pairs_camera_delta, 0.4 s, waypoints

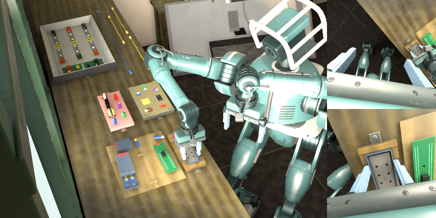R 110 180 1656, 9 80 59, -94 26 -22, 53. L 259 73 1348, 6 76 64, -82 -33 47, 110. Base. Camera 1241, -6 -76 -64

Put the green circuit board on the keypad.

R: position x=-5 y=-13 z=-10 rotation rx=+0.2 ry=-0.1 rz=+0.1 | L: position x=+0 y=+0 z=+0 | base forward=+0 left=+0 turn_left=+0.0
